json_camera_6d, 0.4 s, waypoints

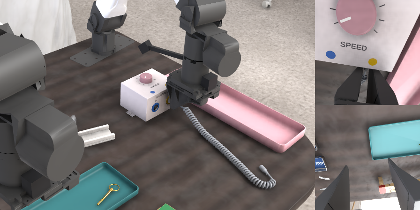R -221 135 689, -8 79 61, 64 -42 64, 75. L 39 -4 1078, -7 82 57, 69 -37 62, 12. Camera 635, 7 -82 -57
{"right": {"position": [-0.221, 0.135, 0.689], "rotation": [-0.761, -0.443, 0.474, 0.644, -0.424, 0.637], "gripper": 0.075}, "left": {"position": [0.039, -0.004, 1.078], "rotation": [-0.717, -0.440, 0.540, 0.693, -0.373, 0.617], "gripper": 0.012}}

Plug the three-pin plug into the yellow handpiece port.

{"right": {"position": [-0.221, 0.135, 0.689], "rotation": [-0.761, -0.443, 0.474, 0.644, -0.424, 0.637], "gripper": 0.075}, "left": {"position": [0.039, -0.005, 1.078], "rotation": [-0.717, -0.437, 0.543, 0.693, -0.374, 0.616], "gripper": 0.028}}
